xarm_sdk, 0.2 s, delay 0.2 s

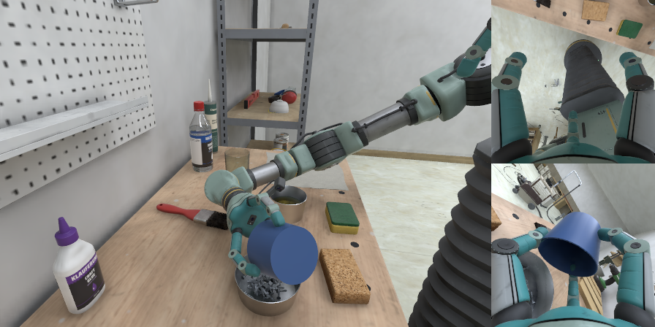R 584 -242 123, 13 99 7, 87 -15 48, 83, tips 0 -50 146, 42 25 146, -43 26 147. L 380 -55 395, 0 0 -100, 0 -100 0, 142, tips 0 82 147, 71 -41 147, -71 -41 147. Camera 808 2 415, -50 -76 -41, -84 55 1
right.set_servo_cartesian([584.2, -241.9, 122.8, 81.5, -61.1, 179.8])
right.set_gripper_position(499)
right.move_thumb(0.0, -50.0, 146.0)
right.move_index(41.7, 25.4, 146.4)
right.move_middle(-43.2, 25.7, 146.5)
left.set_servo_cartesian([379.7, -55.3, 394.7, -180.0, 0.2, 0.1])
left.set_gripper_position(850)
left.move_thumb(0.0, 82.0, 146.6)
left.move_index(71.1, -41.1, 146.5)
left.move_middle(-71.1, -41.0, 146.5)

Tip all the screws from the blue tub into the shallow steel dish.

right.set_servo_cartesian([587.2, -233.8, 123.0, 115.5, -56.0, 151.9])
right.set_gripper_position(410)
right.move_thumb(0.0, -33.9, 143.9)
right.move_index(17.5, 11.6, 140.4)
right.move_middle(-17.0, 9.9, 140.5)
left.set_servo_cartesian([379.6, -55.4, 394.8, -180.0, 0.1, 0.1])
